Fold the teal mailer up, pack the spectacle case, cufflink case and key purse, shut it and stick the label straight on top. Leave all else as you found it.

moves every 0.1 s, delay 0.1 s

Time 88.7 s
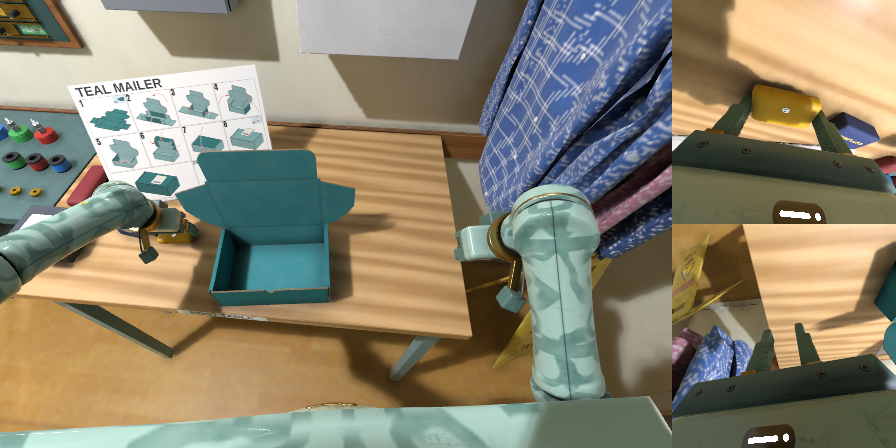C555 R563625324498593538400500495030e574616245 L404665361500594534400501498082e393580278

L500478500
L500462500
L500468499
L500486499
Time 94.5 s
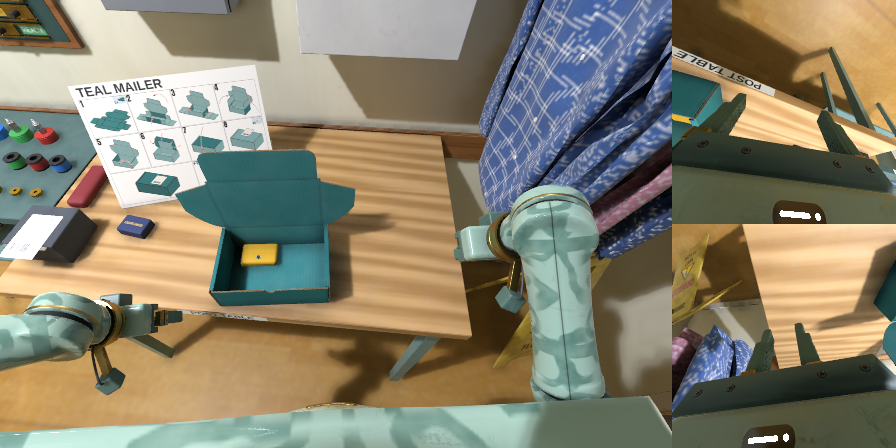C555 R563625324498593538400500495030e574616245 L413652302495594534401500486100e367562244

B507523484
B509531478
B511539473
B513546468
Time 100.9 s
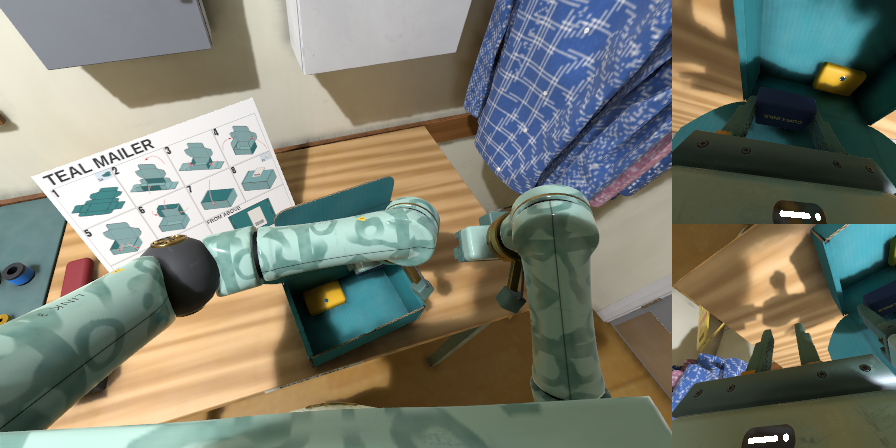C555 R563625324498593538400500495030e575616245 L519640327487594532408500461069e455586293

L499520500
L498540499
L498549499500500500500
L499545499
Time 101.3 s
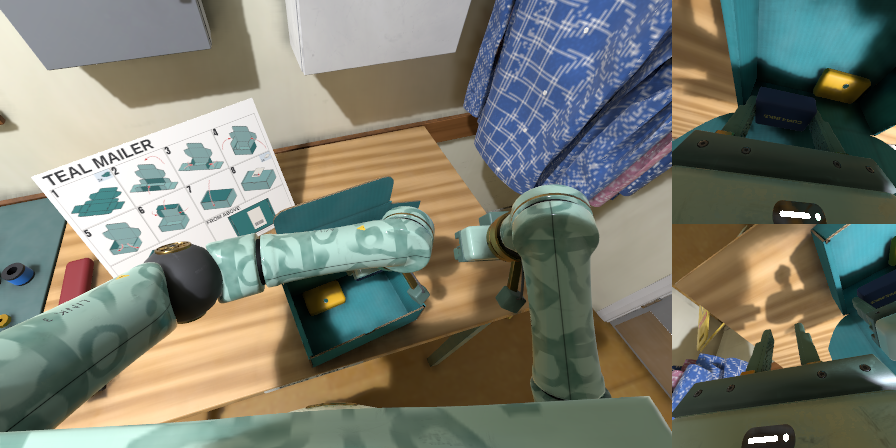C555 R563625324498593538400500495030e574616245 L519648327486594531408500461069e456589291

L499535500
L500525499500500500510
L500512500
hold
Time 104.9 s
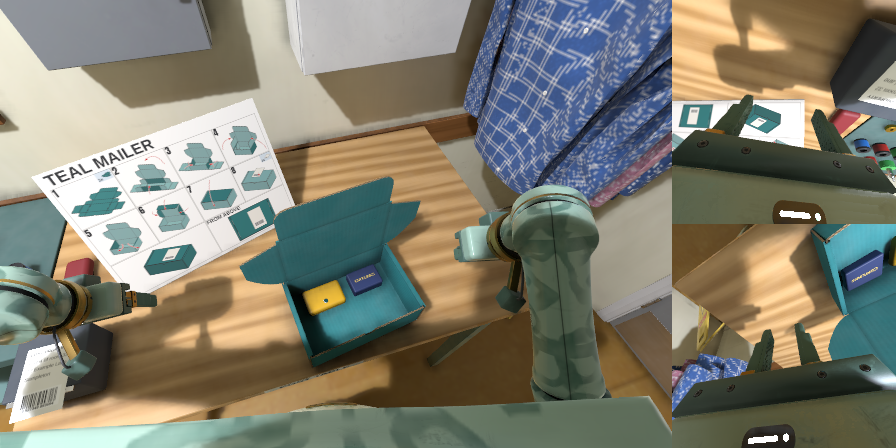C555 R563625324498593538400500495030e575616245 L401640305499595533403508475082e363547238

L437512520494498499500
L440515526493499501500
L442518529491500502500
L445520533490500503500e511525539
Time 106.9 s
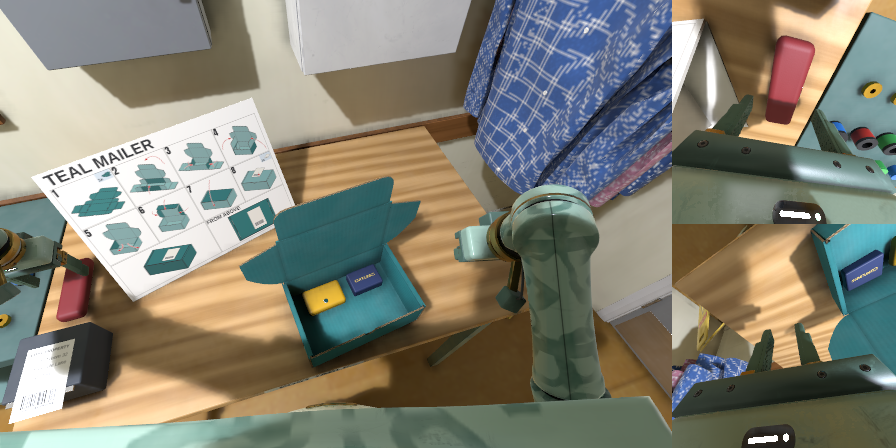C555 R563625324498593538400500495030e574616245 L359657325496599514404500471082e371562258

L501527499500499500500
L500514499
hold
hold
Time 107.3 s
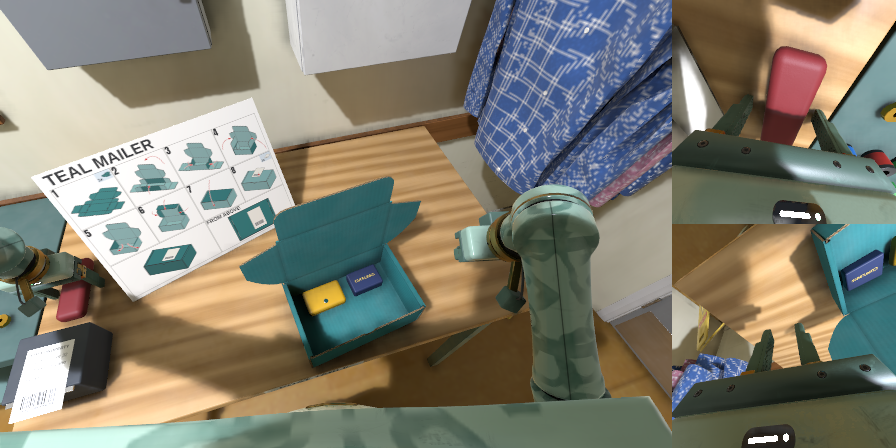C555 R563625324498593538400500495030e574616245 L359666325496599513405500470082e373567261

L500500500500500500464
hold
hold
hold
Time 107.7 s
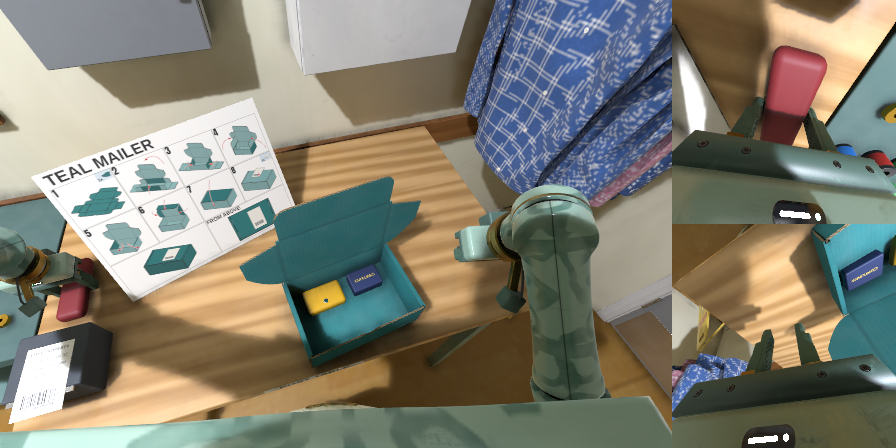C555 R563625324498593538400500495030e574616245 L359666325496599513405501470051e373567261

L501495499
L501477500500500501494
L500461500
L500468499
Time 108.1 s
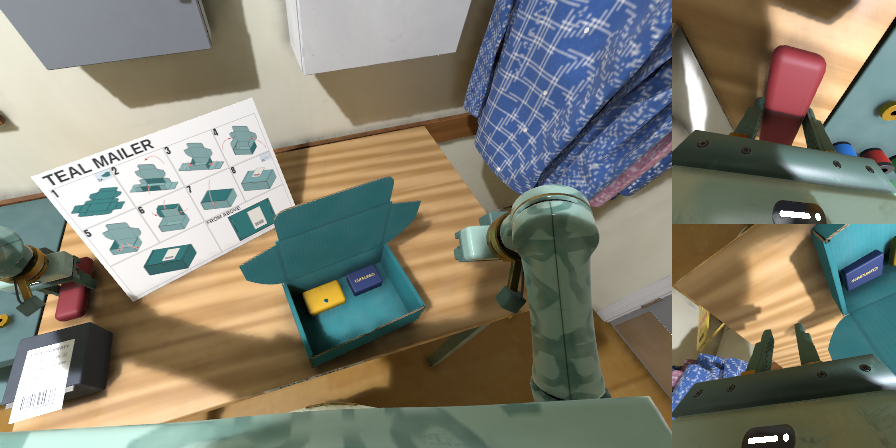C555 R563625324498593538400500495030e575616244 L360661325495599513405500470052e370562258

L500487499
hold
hold
hold
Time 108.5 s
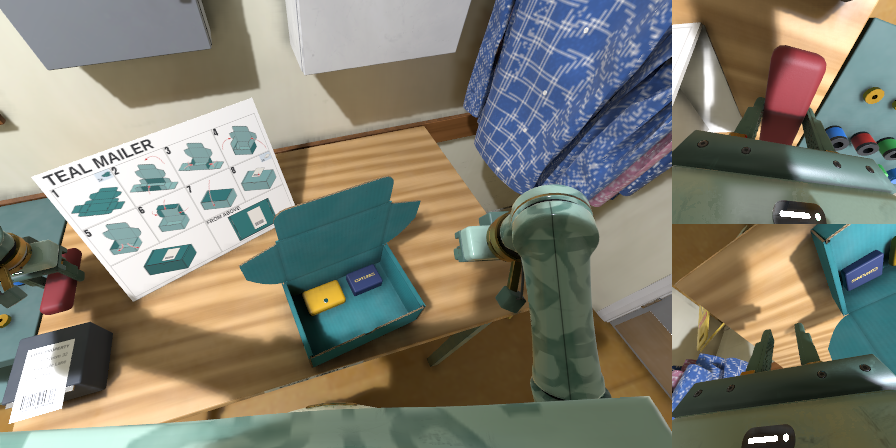C555 R563625324498593538400500495030e575616244 L360655324496599513405500470052e370560257

hold
L500498499
hold
hold
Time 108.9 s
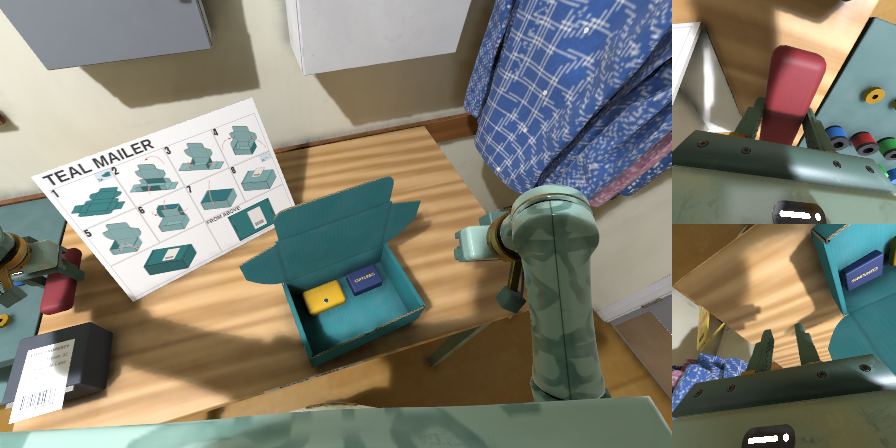C555 R563625324498593538400500495030e574616245 L359655324496599513405500470052e369560257

hold
L511479483501503496500
L524461467502506493500
L537457459501509492500
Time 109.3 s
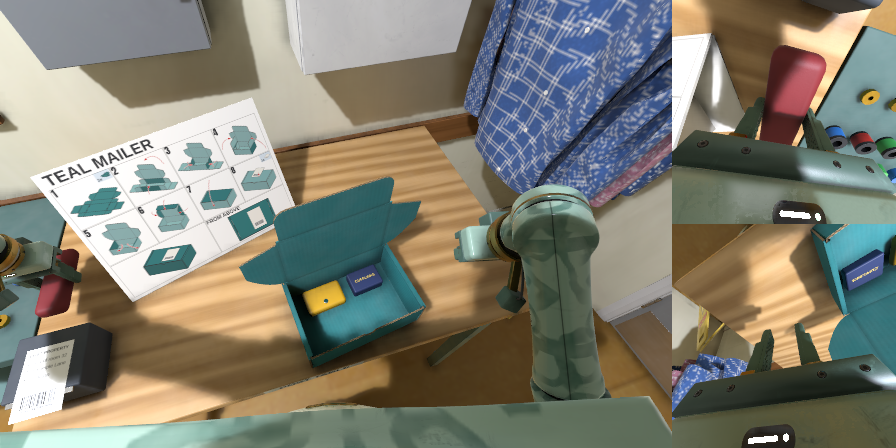C555 R563625324498593538400500495030e575616244 L364647318500599515404504474052e366553247

L549466462499512493500
L559478469496514495500
L565488475495516497500
L567496479494517498500
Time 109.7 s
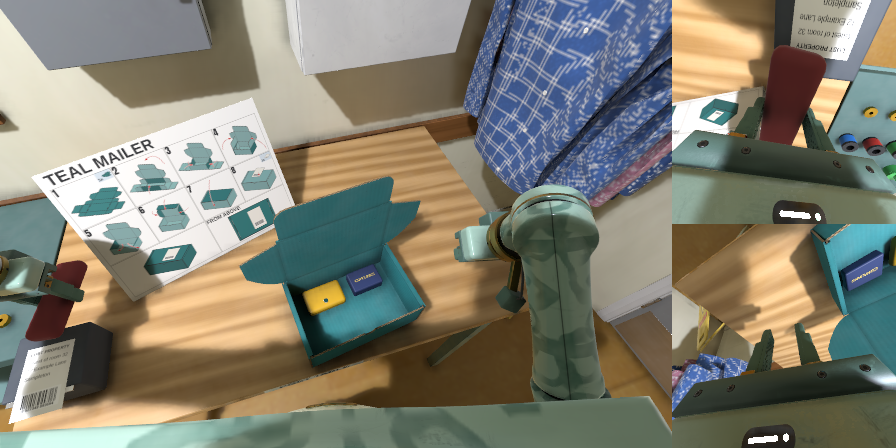C555 R563625324498593538400500495030e574616244 L386637305509599511401510492052e363545238

L568501481494518499500
L569504483495519501500
L569505483497520502500e507520529
L567504484498521501500
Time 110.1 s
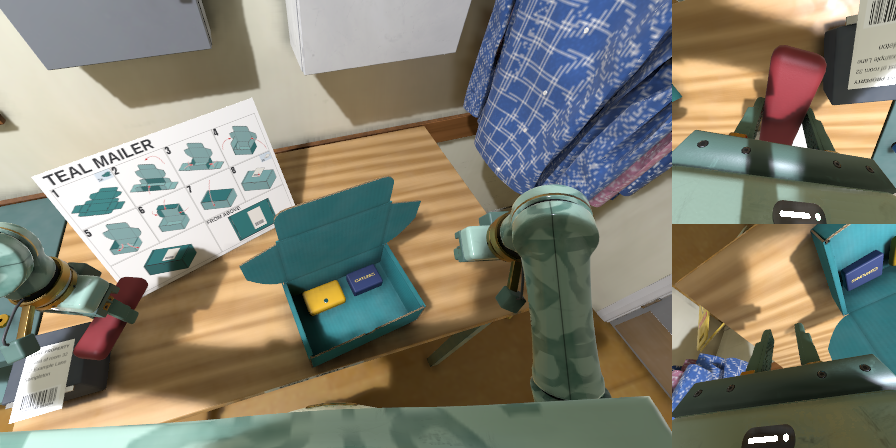C555 R563625324498593538400500495030e574616245 L411638298510599502402509515052e364550243

L566503485499521501500
L566503486500522502500
L567502488503523502500
L568500491506524502500
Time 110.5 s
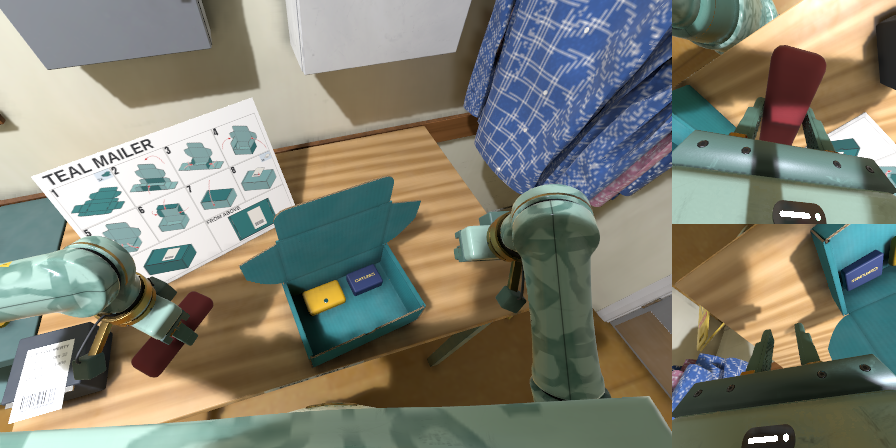C555 R563625324498593538400500495030e574616245 L442639291506600500413506549052e374565263

L568497495508524501500
L568494501509524501500
L568493507509523500500
L568496513507520499500
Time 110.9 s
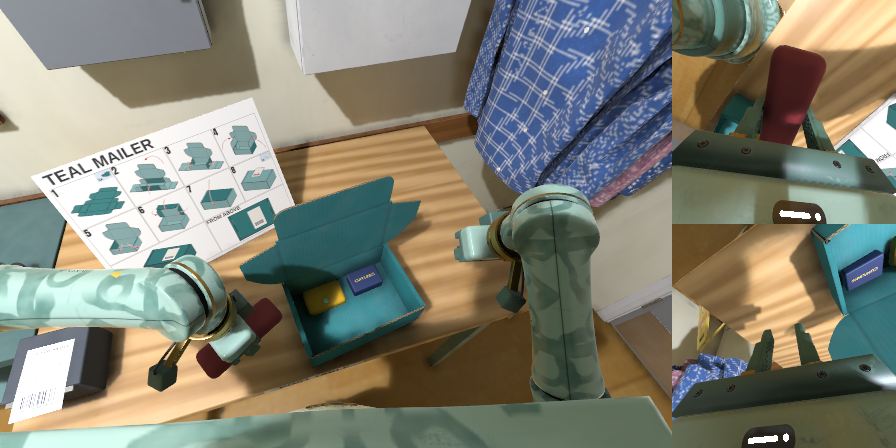C555 R563625324498593538400500495030e574616245 L470638291506599510435496576052e394577283

L567499518504517499500
L565501521501514498500
L564503524498512498500
L563506526496511497500
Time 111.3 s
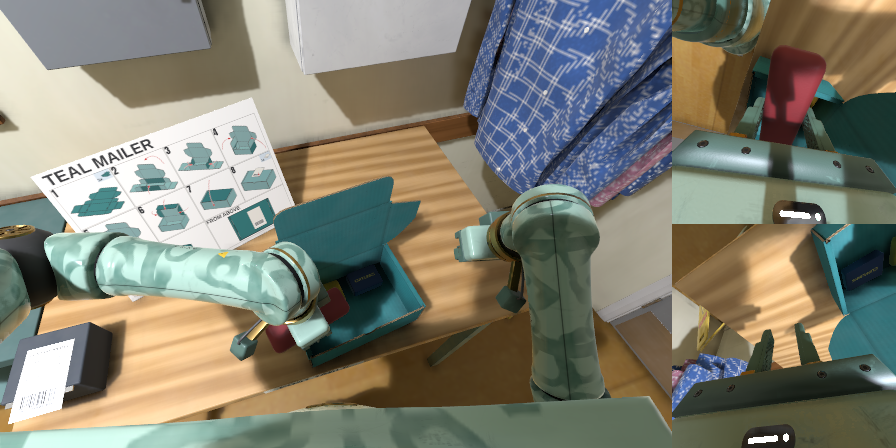C555 R563625324498593538400500495030e574616245 L498638299510599510453495588052e419581295

L559507526496509497500
L538505516498505498500
L513501506
L500500501500500499500
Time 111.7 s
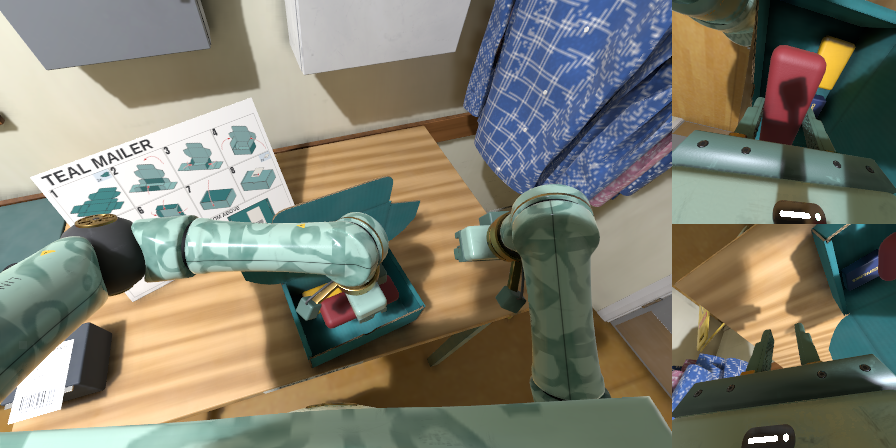C555 R562625324498593538400500495030e574616244 L514640305512599506461500592052e434582298

hold
hold
hold
hold
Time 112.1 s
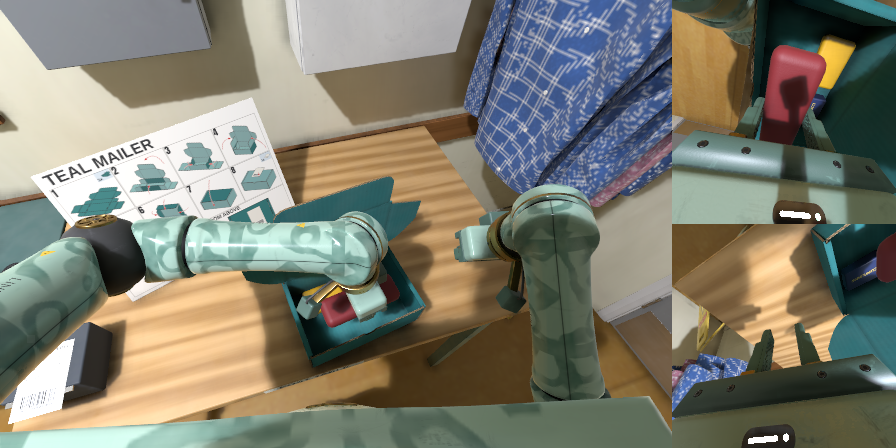C555 R563625324498593538400500495030e574616245 L514640305513599505461500592052e434582298

hold
L499500500
hold
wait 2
L500519500
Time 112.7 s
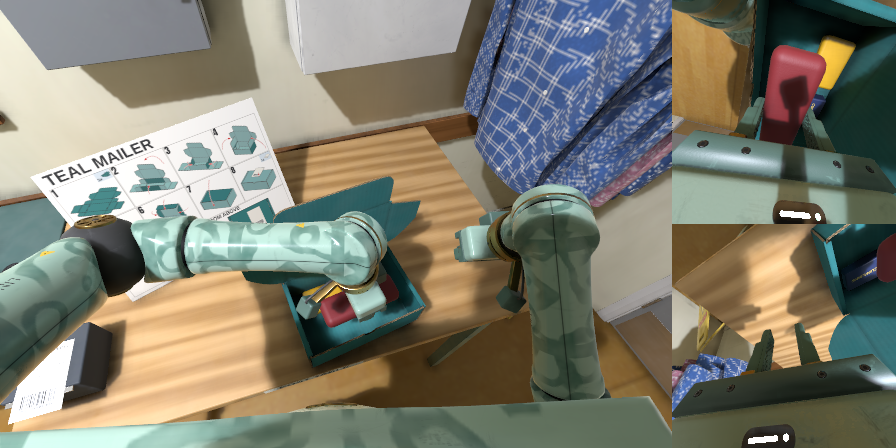C555 R563625324498593538400500495030e574616245 L514640305513599505460500592052e434582298

L502538499
L502547499
L501544499
L500535499
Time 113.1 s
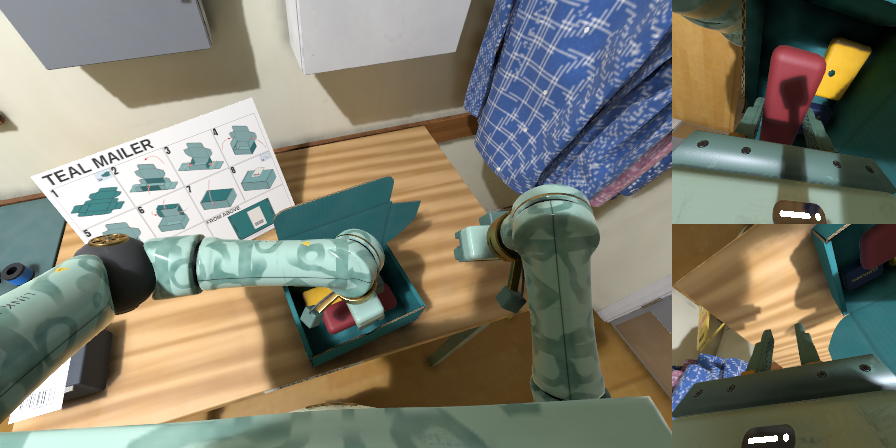C555 R563625324498593538400500495030e574616245 L515655305513599505460500592052e436590292

L499524499500501500510
L499513500
hold
hold
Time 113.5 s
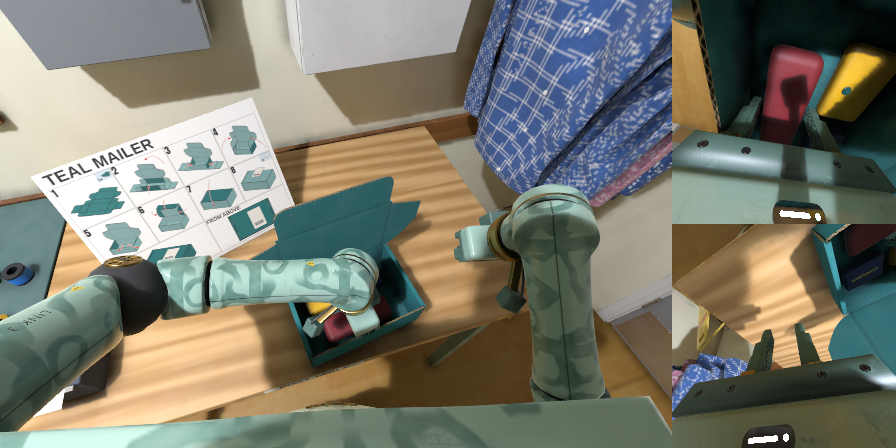C555 R563625324498593538400500495030e574616245 L515664305513599505461500592062e438593290

hold
hold
L501476499
L501451499
L500436500
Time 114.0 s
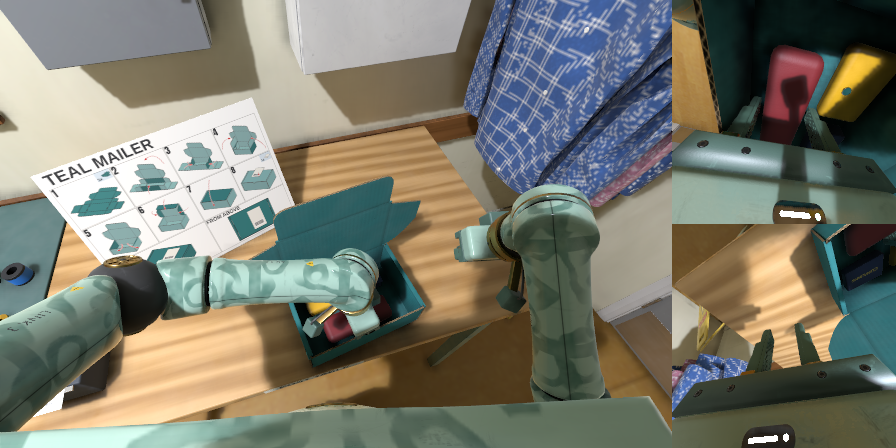C555 R563625324498593538400500495030e574616245 L515658305513599505461500592062e436589292

L500436500500500500500
L500458500
L500483500
hold
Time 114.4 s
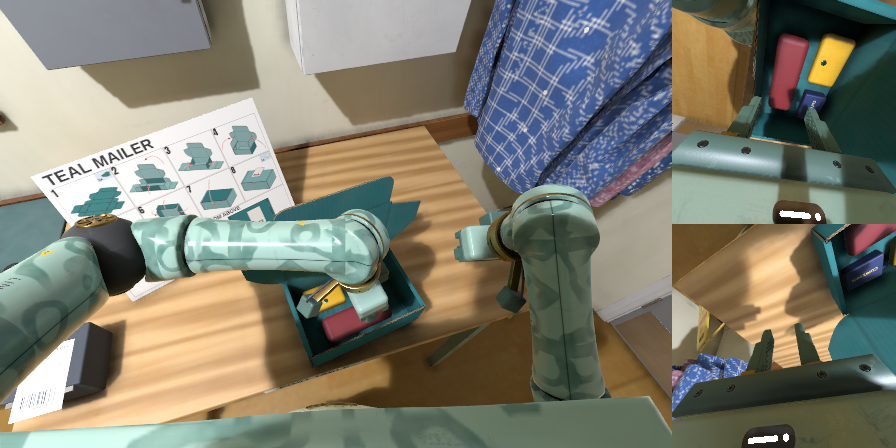C555 R563625324498593538400500495030e574616245 L515637305513599505461500592062e434581298

hold
hold
B498497503
B494491509
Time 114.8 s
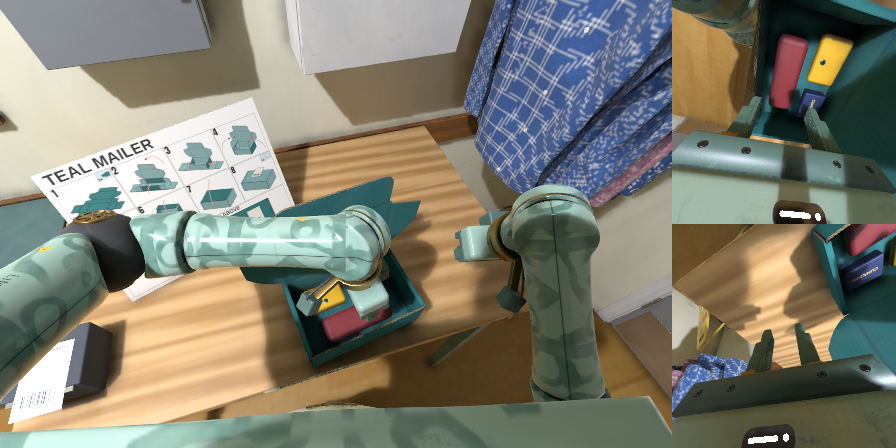C555 R563625324498593538400500495030e574616245 L515637305513599505461500592062e435581298

B490485517
B486479523
B483474529
B480469534
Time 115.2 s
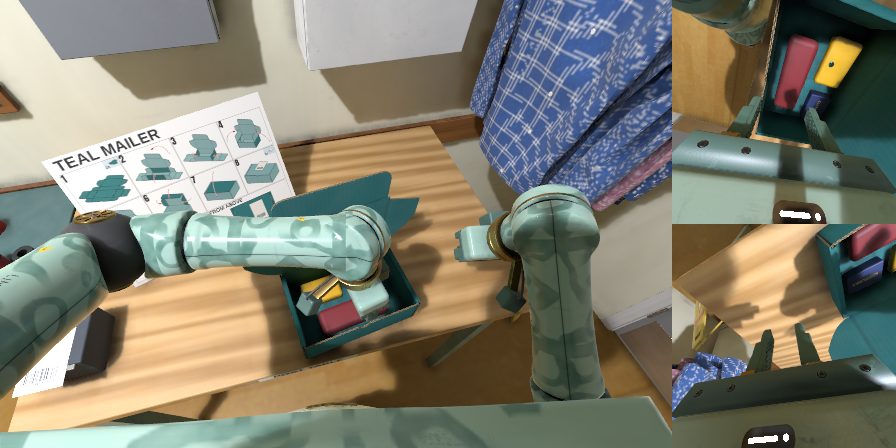C555 R563625324498593538400500495030e574616245 L515637305513599505461500592062e435581298

B478465538
B477463539
B476462541
B476462541
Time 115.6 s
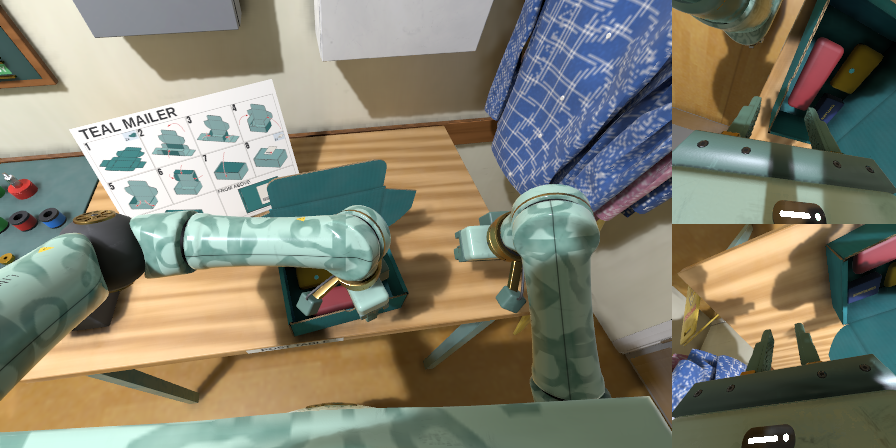C555 R563625324498593538400500495030e574616245 L515637305513599505461500592062e434581299

B476463541
B478465538
B480469534
B482473530
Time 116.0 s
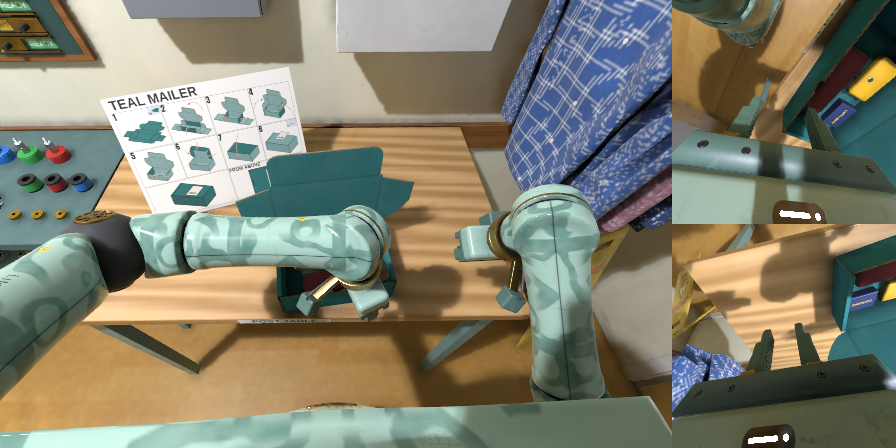C555 R563625324498593538400500495030e574616245 L515637305513599505461500592062e434581299

B485478524
B489483518
B493490511
hold
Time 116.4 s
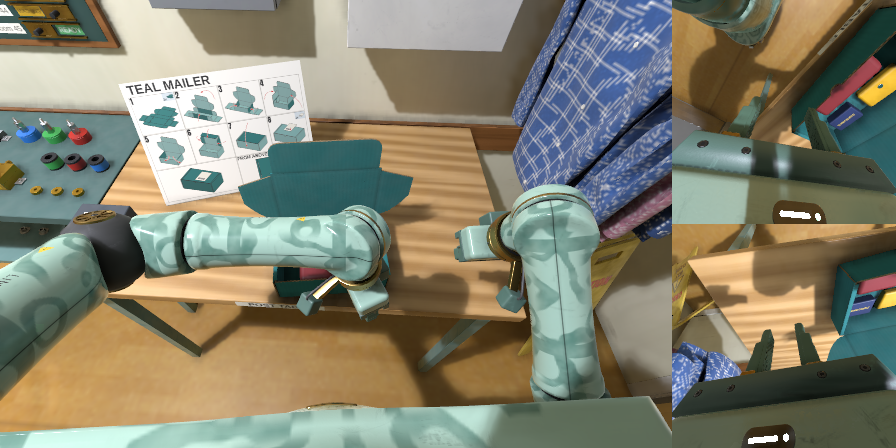C555 R562625324498593538400500495030e574616245 L515637305513599505461500592062e434581299

hold
hold
hold
hold
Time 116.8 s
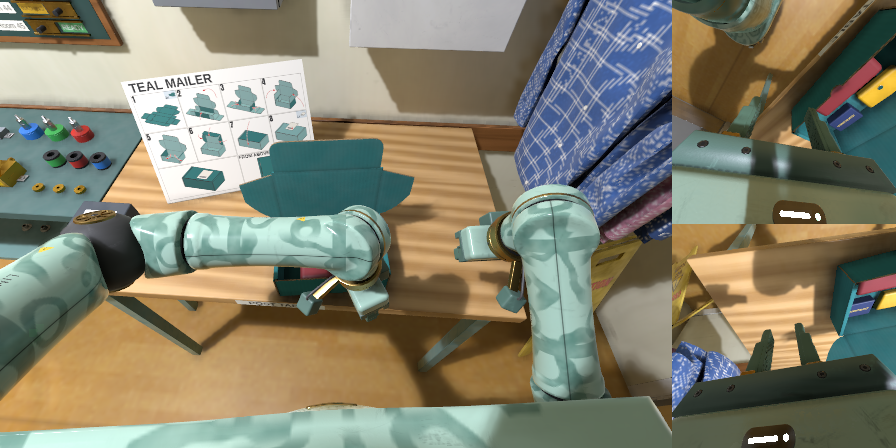C555 R563625324498593538400500495030e575616244 L515637305513599505461500592062e435581298

hold
hold
R494495512501487501519 L484484512504500490488
R489489524503474503500 L469469524507501481500
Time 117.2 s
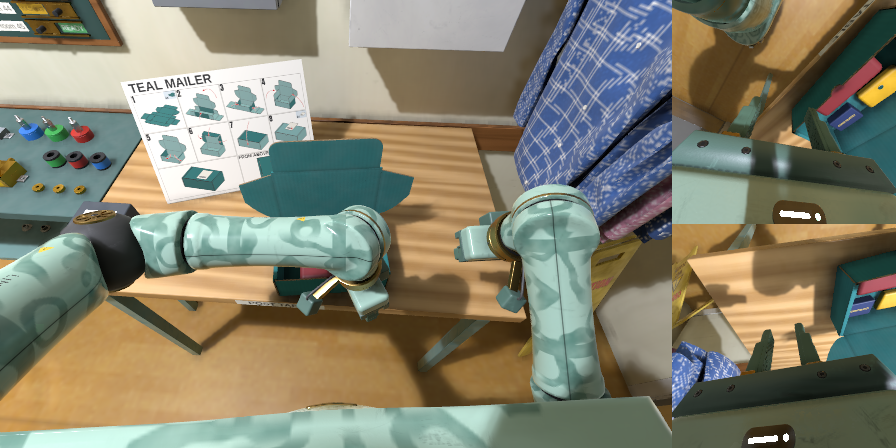C555 R562624325495592538401500488038e575616247 L512635307518598507461500592049e429581298

R486486530504468504500 L458461529508503479500
R486487530504468504500e515490532 L457461527507504483500
R488487529504467504500e509489534 L456461524504507491500
R488486528504467504500e506487534 L455463522501509497500
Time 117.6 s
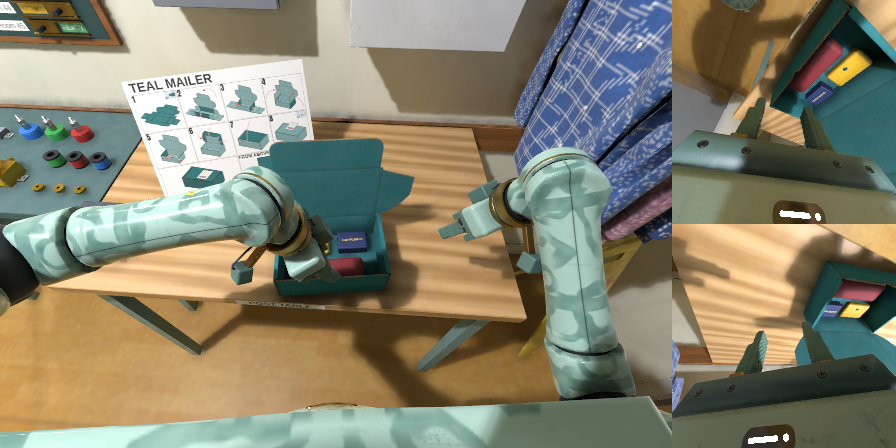C555 R557619336476590536414497450049e582613256 L498621317540591514465501594050e408578292

R487486528504468504500e504485536 L454464526501508499500
R487487527504468504500e501483537 L455466530501507497500
R488487526504468504500e499481538 L458467534503506493500
R488486527504468504500e496477539 L462467539504505490500
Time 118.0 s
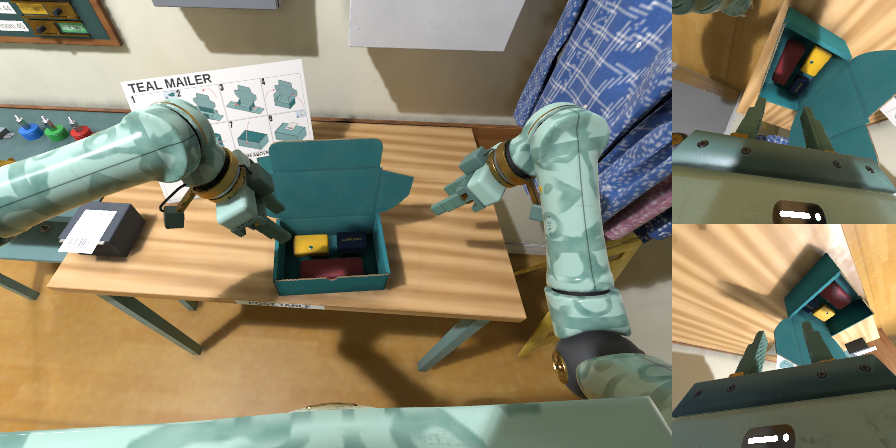C555 R551613350454586523452497412049e583604276 L477604331547587511477500597050e389565286

R488486526504468503500e493474540 L474469545504507487500
R488488525504468503500e495471539 L488472550503510484500
R486497522503472503500e493474532 L505484548502511485500
R482508518503478503500 L518496541501510487500
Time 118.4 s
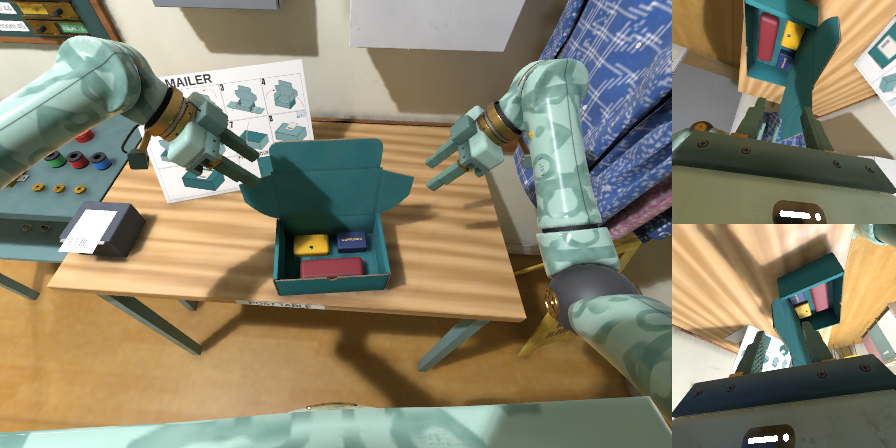C555 R546609360444583504495501400049e581593292 L471593351566575507489500599050e392564288

R477522508502487502500 L528513524501506493500
R475531501501496500460 L529523508501502498460
R483523497501500499460 L519519499501500500460
R494509498501501499460 L508508498501500500460
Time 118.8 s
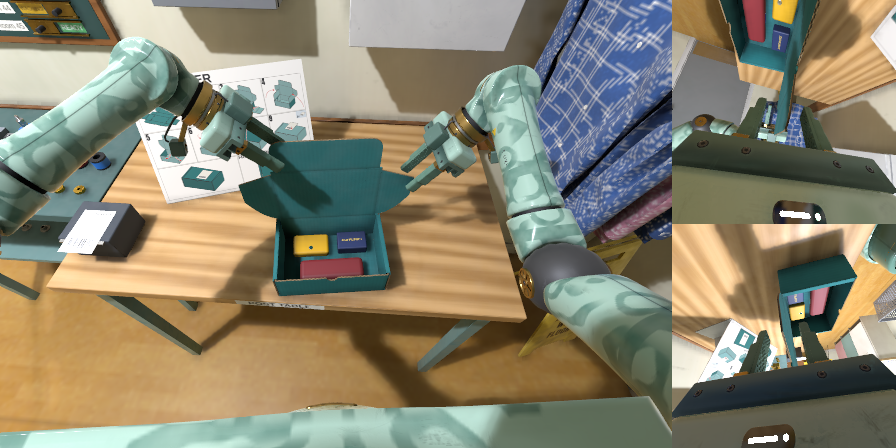C555 R537618363443582498507502400026e573592294 L480599357571570504495500600033e401568294

R500501499500501500489 L502502499500500500483
hold
L500501499500500501500
R500501500500500500500
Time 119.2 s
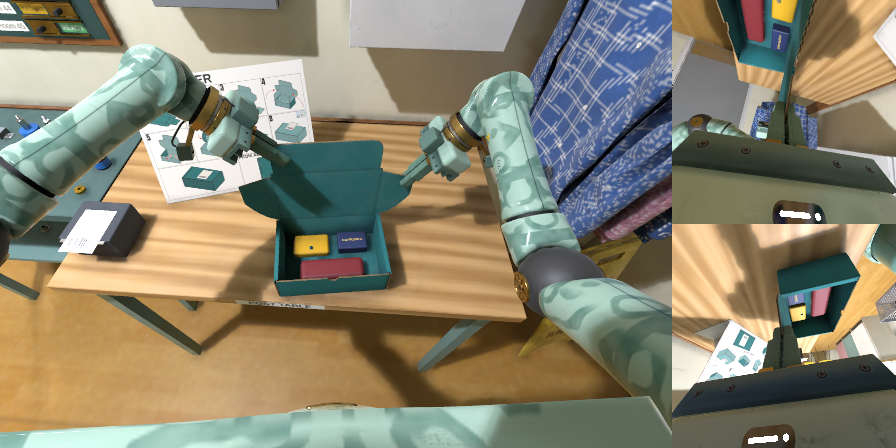C555 R537618363443582499506503400002e572593293 L481600357571570504494499600002e403569294

hold
hold
L501502495512501502500
L501503491526501502500
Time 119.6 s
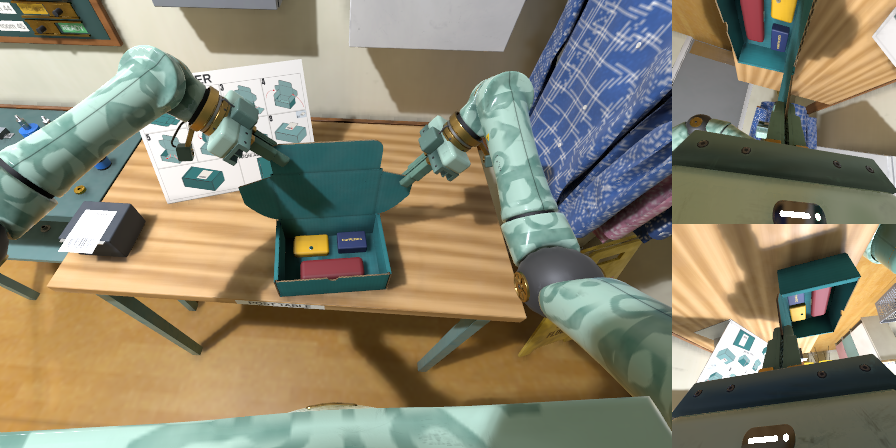C555 R537618363443582499507503400002e572593293 L481600357571570509494493600002e401570292

L502505489532501503500
L502507489532502502500
L502509490532502502500e488528466
L502510491532502502500
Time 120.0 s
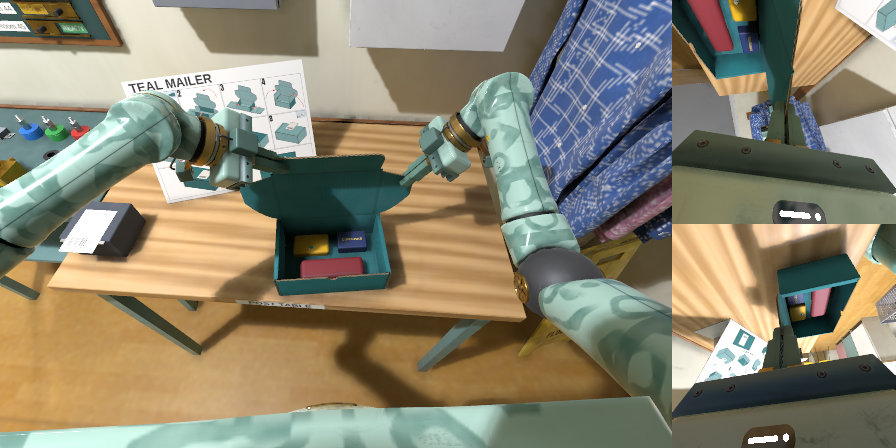C555 R537618363442582499507504400002e572594293 L481601353568560541494448585002e393580279

L502511491532502502500
L503511492531502502500
L503512492531502502500
L503512493530502503500
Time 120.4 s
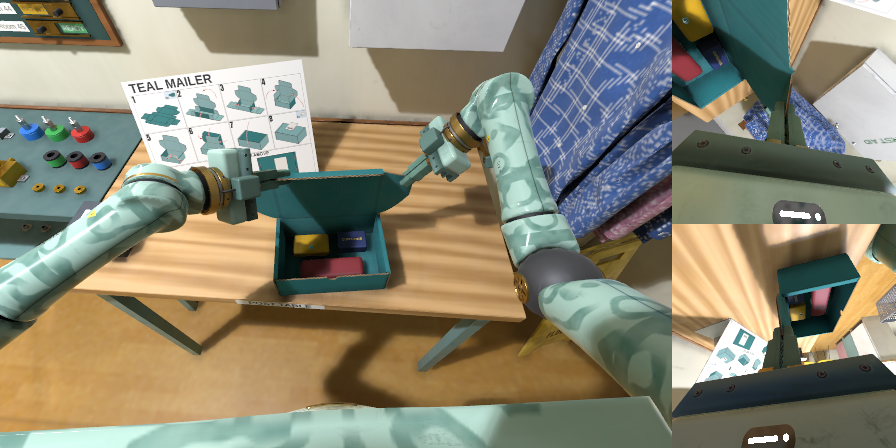C555 R537619363442582499507504400002e572594293 L481605350567536565496414551002e392592264

L503513495530502503500
L503513496530502503500
R500501500 L503513497530502503500
L503513498529501503500
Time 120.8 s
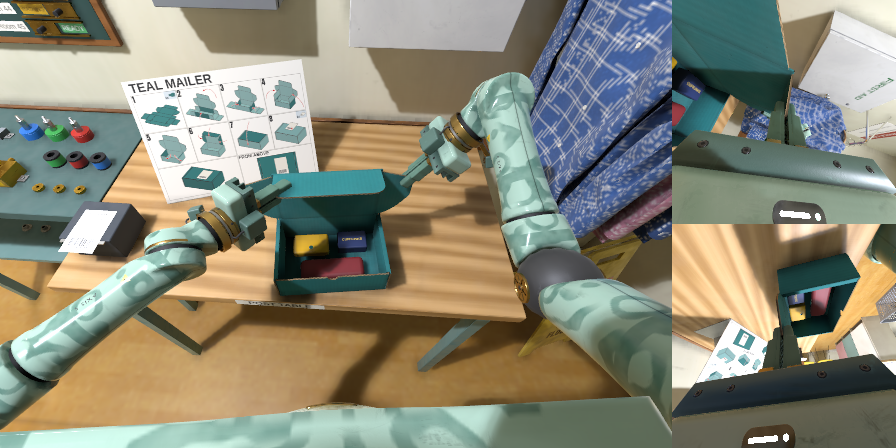C555 R537619363442582499507504400002e572594293 L481609349566504575498400507002e398602252

L503513500530501503500
L503513501530501503500
L503513503530501503500e523509513
L502512504528501503500e524506519
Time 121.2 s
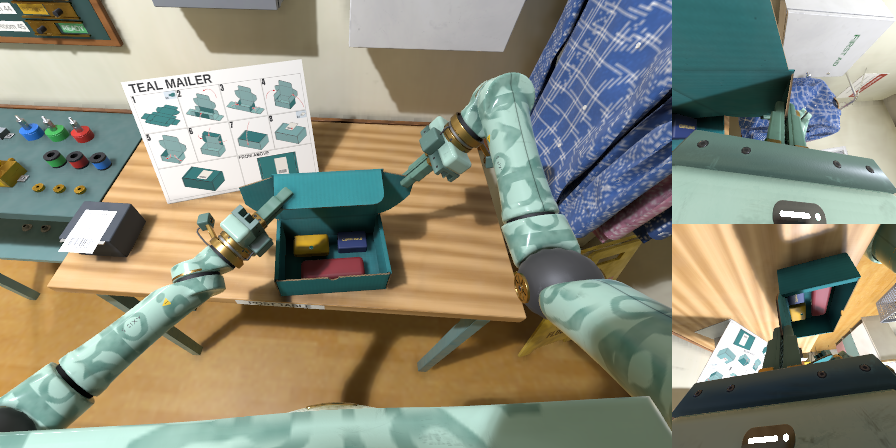C555 R537619363442582499506504400002e572594293 L481613349567472569501408461002e408608252

L502509503517501502500
L502504500502500501540
L501499496484500500540
L497492493470500499540
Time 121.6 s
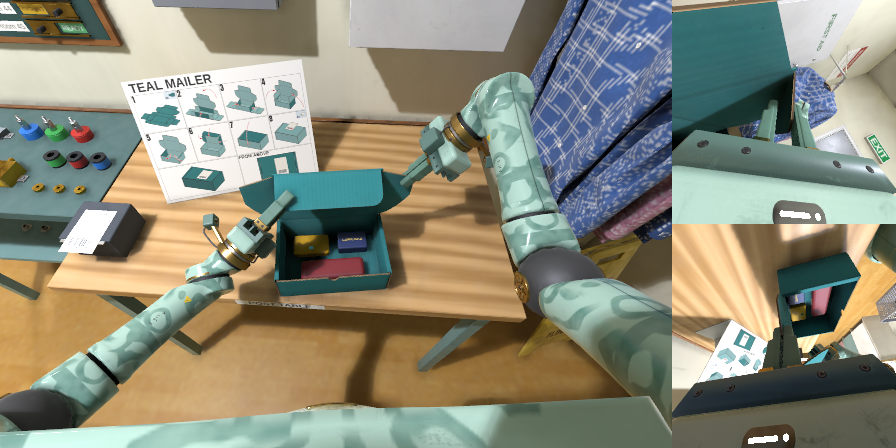C555 R537619363442582499506503400002e572593293 L481614349567468567502411455043e410608253

L492488489465499498523
L488485485465499498500
L484482482466500498500
L481480481467500498500
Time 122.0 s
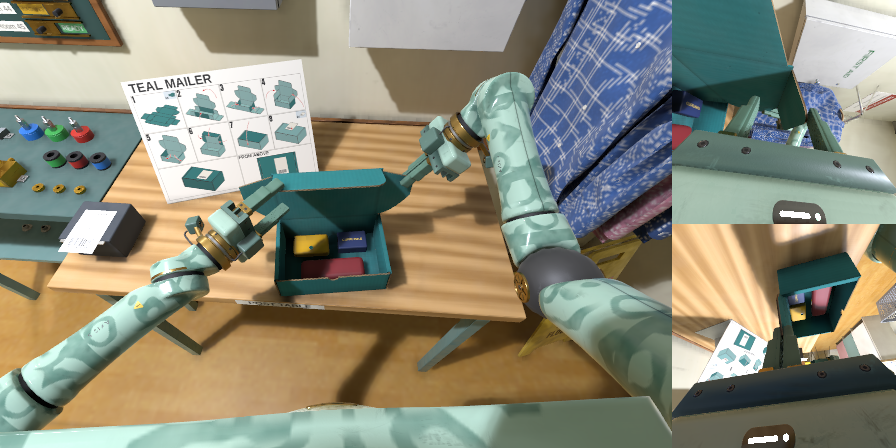C555 R537619363442582499506503400002e572593293 L478609345567498575500400497066e398603247

L478481485467500499500e460462507
L476485492467499500500
L477493503466498501500
L478500513467498503500
